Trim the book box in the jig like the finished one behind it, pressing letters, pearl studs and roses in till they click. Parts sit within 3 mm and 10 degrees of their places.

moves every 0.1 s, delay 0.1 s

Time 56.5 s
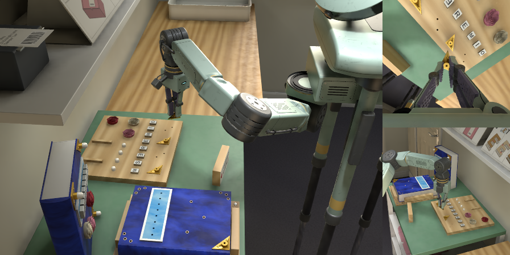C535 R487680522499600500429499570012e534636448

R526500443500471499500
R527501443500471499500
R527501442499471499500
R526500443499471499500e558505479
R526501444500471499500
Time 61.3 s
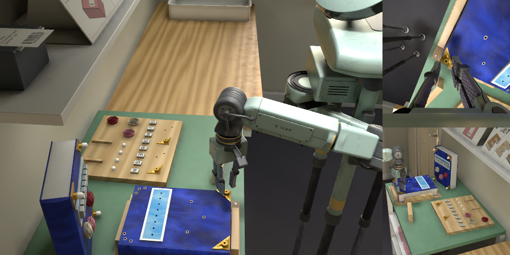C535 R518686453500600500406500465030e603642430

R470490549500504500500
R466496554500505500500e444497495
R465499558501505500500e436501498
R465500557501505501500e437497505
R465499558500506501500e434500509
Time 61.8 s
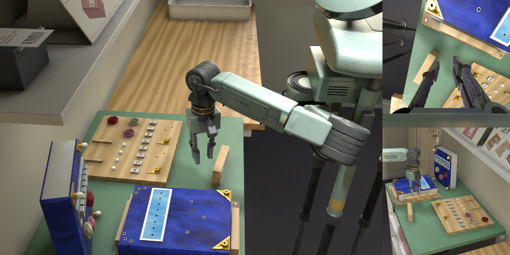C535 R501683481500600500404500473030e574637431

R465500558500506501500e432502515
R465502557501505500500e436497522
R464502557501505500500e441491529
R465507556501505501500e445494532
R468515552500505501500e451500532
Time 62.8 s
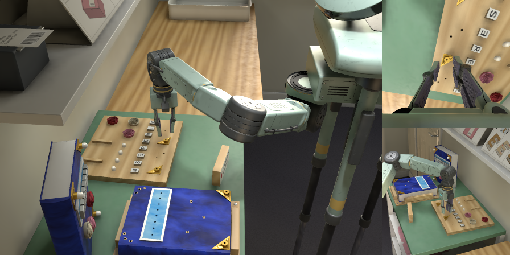C535 R474699525501600500401500488030e527639452

R500508500
hold
R499502500
R500501499
hold
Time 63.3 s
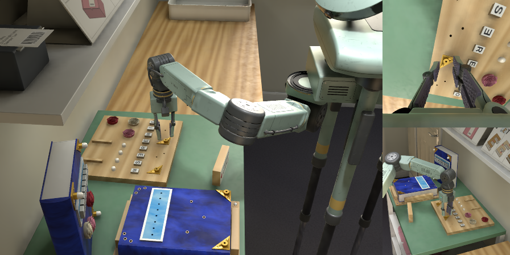C535 R474701525500600500401500488030e527640452

hold
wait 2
R500505500
R501510499
R501512499500501500500
R500510499
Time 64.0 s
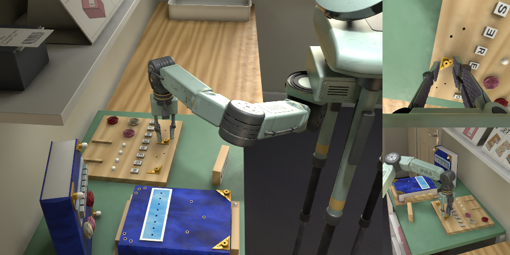C535 R475704525500600500401500488030e527641451

R500506500
R500503500
hold
hold
R500500500500500500470
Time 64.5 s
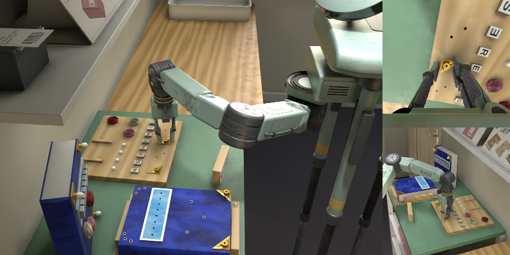C535 R475706525500600500401500489030e527642451

hold
hold
hold
hold
hold
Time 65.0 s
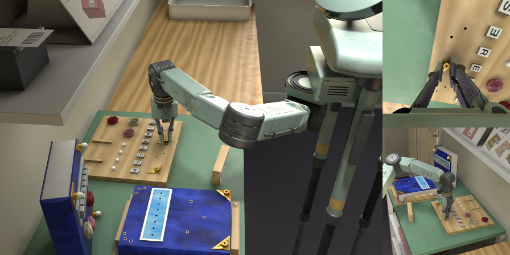C535 R475706525500600500401500489012e527642451

hold
hold
hold
hold
R500489501
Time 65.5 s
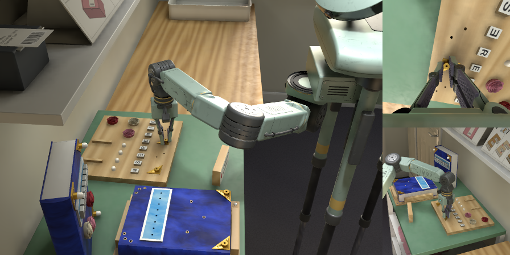C535 R475705524500600500401500488012e527642451

R500477500500502500500
R499465498500510500500
R499461494500521500500e504495499
R497462486500531500500
R496467479500537500500
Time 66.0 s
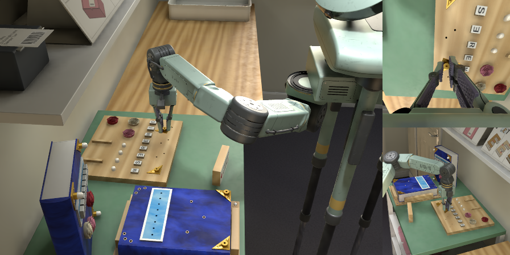C535 R474689522499600500401499516012e529639451

R494475473500539499500
R493483469499539499500
R493491468499539500500
R493495468499540500500e509508489
R494497468499540500500e511503490
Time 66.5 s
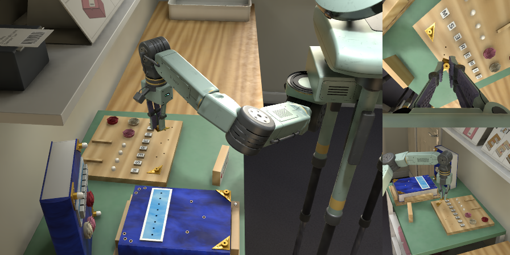C535 R470680506500600500436500577012e533643445

R493499468500541500500e511503491
R493500469500540500500e513498492
R493500469500540500500e511501492
R494499470499540500500e512496494
R494501469499540500500e511498494
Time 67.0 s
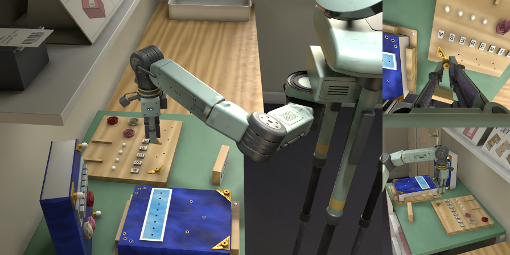C535 R467680490500600500504500600012e539643441

R494500469499540500500e508503494
R493500469500540500500e509500495
R493500467500541500500e508499496
R493500465500540500500
R493503464500539500500e506501496
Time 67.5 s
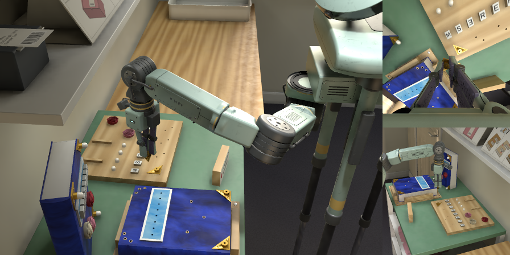C535 R463680473500600500569500572012e543645438

R492505463499540500500e506499497
R492508466499536500500e503504497
R494511472500529500500
R495513478500521500500
R497513487499513500500
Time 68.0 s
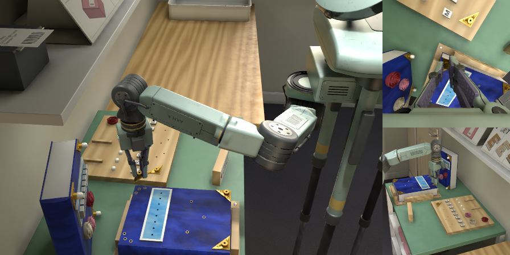C535 R459686456500600501598500521012e544648436

R499510495
R500507499e504497499
R500503499e504491501
R500501499e504491501
Re502495501
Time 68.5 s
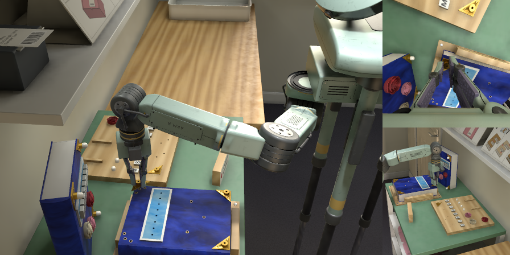C535 R459688455500600499598500519012e545646436

hold
hold
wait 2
R500501501
R500503502501499500500
R500505502501498500500
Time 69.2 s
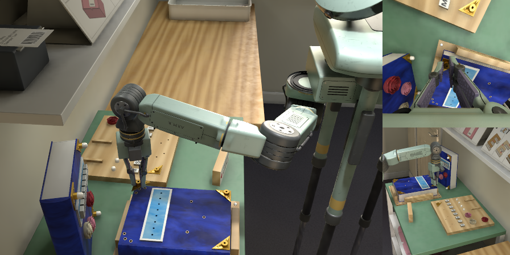C535 R459689455500600500598500519012e546646436

R500506500
R500506500
R500505500
R500505500
R500506500
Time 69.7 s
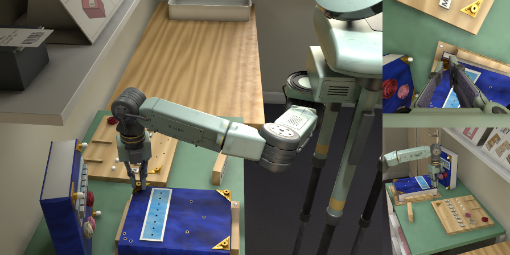C535 R459691455500600500598500520012e546647436

R500500500
hold
hold
hold
hold
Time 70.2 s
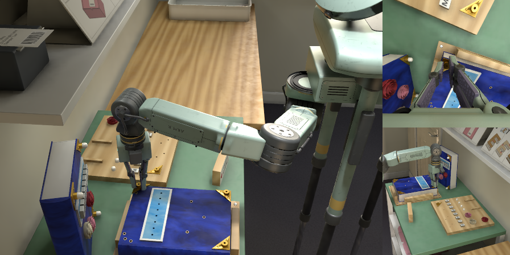C535 R459691455500600500598500520012e546647436

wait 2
R500500499
hold
R499501499
R499503499
R500505500
R500506500
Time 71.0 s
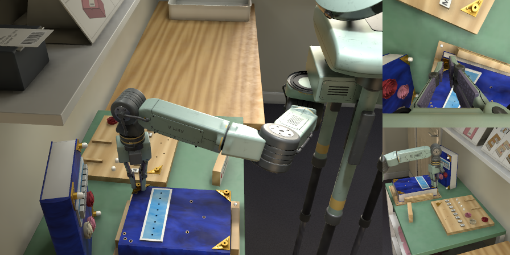C535 R459692455500600500598500521012e546648436

R499499500
hold
hold
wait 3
R500500500
R500502500
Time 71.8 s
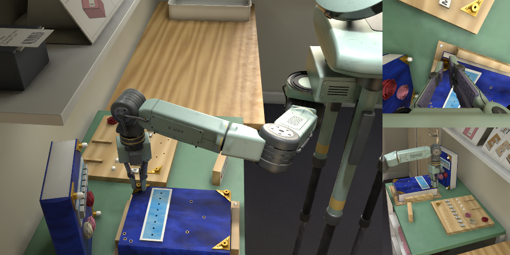C535 R459692455501600500598499521012e546647436

R499504500
R499504500
R499503500
hold
hold
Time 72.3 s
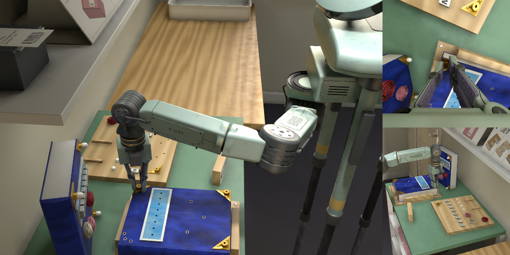C535 R459693455500600500598500521012e546648435

R500500500
hold
hold
hold
R499500500500500500512
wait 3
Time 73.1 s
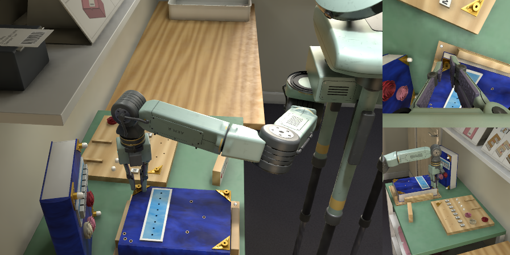C535 R459693455500600500598500520024e546648435

hold
hold
R501491501
R502482504500499500506
R505478518500495501500
R509481533500490500500
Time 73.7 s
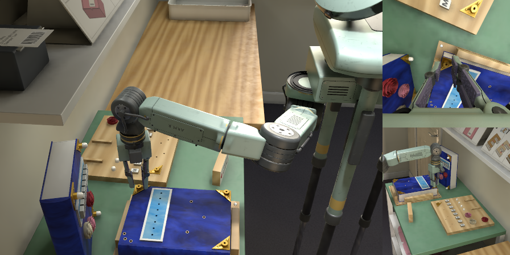C535 R460688456500600500598500522025e546645436

R512488542499487500500
R513496545500485500500
R514505545501484500500
R512514541501485500500
R510526534500486499500
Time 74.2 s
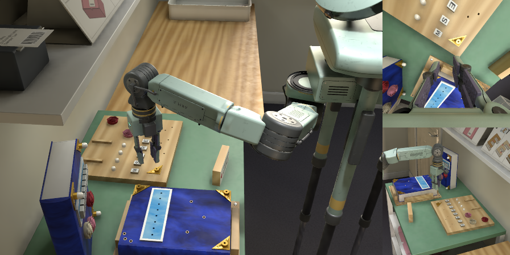C535 R466685478499600500589501546030e546640438

R507534525500487500500
R504532514501491500500
R502523506501495500500
R501513501
R500507500
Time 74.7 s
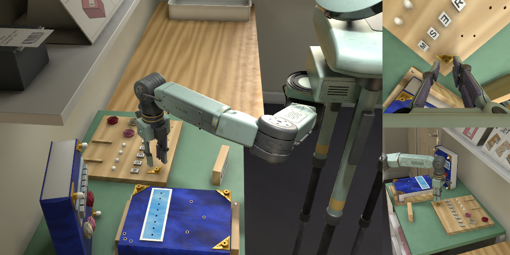C535 R469700488500600500580500560030e544643438

R500503500
R500502500
hold
hold
hold
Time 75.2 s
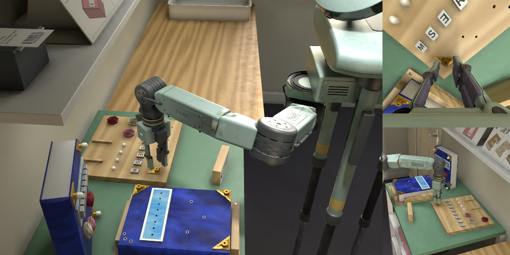C535 R469701488500600500580500560030e544644438

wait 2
R500505499
R499510499
R499511500
R500509500
R500506500
